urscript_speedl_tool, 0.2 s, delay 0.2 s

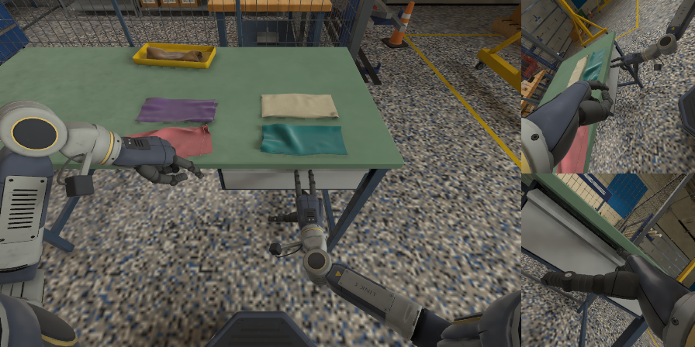R 122 645 388, 0 72 69, -1 -69 72, 77, tips 107 0 79, 26 143 98, 5 43 113, -17 143 99, -26 56 112. L -195 411 292, 5 100 2, -86 6 -50, 0, tips 33 -78 95, 28 -110 121, 6 -40 64, -10 -38 59, -22 -37 54. Base. Head 0 52. Camera 1374, 0 79 61, 100 0 0

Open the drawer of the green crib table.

speedl(in_tool([0.000, 0.000, 0.000, 0.00, 0.00, 0.00]), a=5) # right
rq_move(64) # right
set_thumb([0.000, 0.000, 0.000]) # right
set_index([0.000, 0.000, 0.000]) # right
set_middle([0.011, -0.014, -0.023]) # right
set_ring([0.000, 0.000, 0.000]) # right
set_little([0.005, -0.013, -0.005]) # right
speedl(in_tool([0.000, 0.000, 0.000, 0.00, 0.00, 0.00]), a=5) # left
rq_move(255) # left
set_thumb([0.000, 0.000, 0.000]) # left
set_index([0.000, 0.000, 0.000]) # left
set_middle([0.000, 0.000, 0.000]) # left
set_ring([0.000, 0.000, 0.000]) # left
set_little([0.000, 0.000, 0.000]) # left
set_base([0.000, 0.000, 0.00])
set_head([0.00, 0.00])
